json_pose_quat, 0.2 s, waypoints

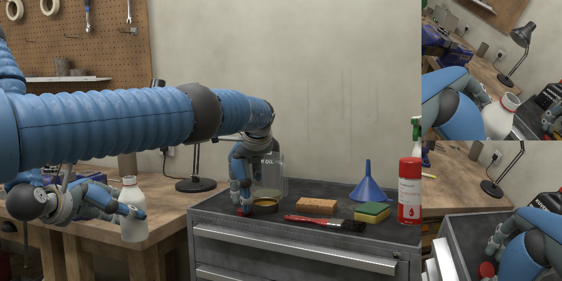R 960 -210 42, 0 0 -100, 77 64 0, 50, tips 27 37 198, 42 113 200, 11 112 200, -19 64 106. L 658 -48 91, 75 -47 -47, -53 -85 0, 63, tips 27 -29 198, 37 -117 200, 8 -118 199, -22 -113 193. Camera -217 -908 490, 81 55 -19, 55 -83 -6
{"right": {"position": [0.960, -0.210, 0.042], "rotation": [0.001, 0.424, 0.906, -0.001], "gripper": 0.050, "thumb": [0.027, 0.037, 0.198], "index": [0.042, 0.113, 0.200], "middle": [0.011, 0.112, 0.200], "ring": [-0.019, 0.064, 0.106]}, "left": {"position": [0.658, -0.048, 0.091], "rotation": [0.140, 0.824, -0.236, 0.496], "gripper": 0.063, "thumb": [0.027, -0.029, 0.198], "index": [0.037, -0.117, 0.200], "middle": [0.008, -0.118, 0.199], "ring": [-0.022, -0.113, 0.193]}}

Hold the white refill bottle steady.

{"right": {"position": [0.959, -0.210, 0.035], "rotation": [0.002, 0.423, 0.906, -0.001], "thumb": [0.027, 0.038, 0.198], "index": [0.042, 0.112, 0.200], "middle": [0.011, 0.112, 0.199]}, "left": {"position": [0.657, -0.048, 0.091], "gripper": 0.048, "thumb": [0.027, -0.064, 0.190], "index": [0.037, -0.098, 0.196], "middle": [0.007, -0.108, 0.197], "ring": [-0.021, -0.108, 0.193]}}
